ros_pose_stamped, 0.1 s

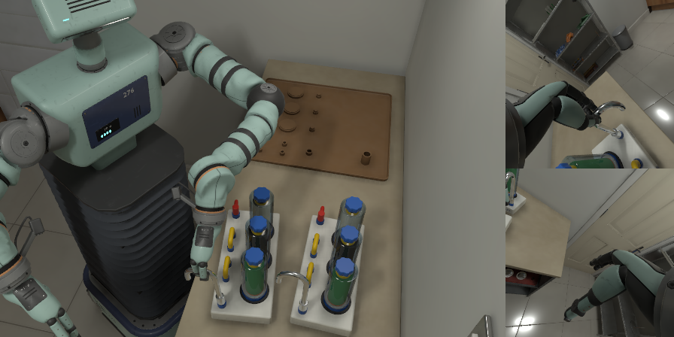R 471 -404 1127, 0 0 -100, 100 0 0, 81, tips 13 -10 103, 18 89 104, 3 90 105. L 517 -128 1011, 1 0 -100, -58 82 0, 6, tips 12 -30 105, 17 -49 106, 4 -48 105. Base. Camera 951 -449 1906, -45 50 -74, 74 67 0
right_pose: {position: {x: 0.4708, y: -0.4044, z: 1.1270}, orientation: {x: -0.707, y: -0.707, z: 0.000, w: 0.001}}
right_gripper: {position: 0.0806}
right_thumb: {thumb_x: 0.0126, thumb_y: -0.0103, thumb_z: 0.1033}
right_index: {index_x: 0.0178, index_y: 0.0890, index_z: 0.1043}
right_middle: {middle_x: 0.0034, middle_y: 0.0896, middle_z: 0.1053}
left_pose: {position: {x: 0.5175, y: -0.1278, z: 1.0108}, orientation: {x: -0.304, y: 0.953, z: -0.001, w: 0.003}}
left_gripper: {position: 0.0063}
left_thumb: {thumb_x: 0.0125, thumb_y: -0.0297, thumb_z: 0.1047}
left_index: {index_x: 0.0170, index_y: -0.0488, index_z: 0.1058}
left_middle: {middle_x: 0.0039, middle_y: -0.0484, middle_z: 0.1051}
base: {forward: 0.0000, left: 0.0000, turn_left: 0.000}

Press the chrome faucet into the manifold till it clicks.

right_pose: {position: {x: 0.4706, y: -0.4042, z: 1.1271}, orientation: {x: -0.707, y: -0.707, z: 0.000, w: 0.001}}
left_pose: {position: {x: 0.5174, y: -0.1275, z: 1.0127}, orientation: {x: -0.304, y: 0.953, z: -0.001, w: 0.003}}
left_gripper: {position: 0.0000}
left_thumb: {thumb_x: 0.0146, thumb_y: -0.0452, thumb_z: 0.0991}
left_index: {index_x: 0.0166, index_y: -0.0370, index_z: 0.1015}
left_middle: {middle_x: 0.0037, middle_y: -0.0442, middle_z: 0.1032}
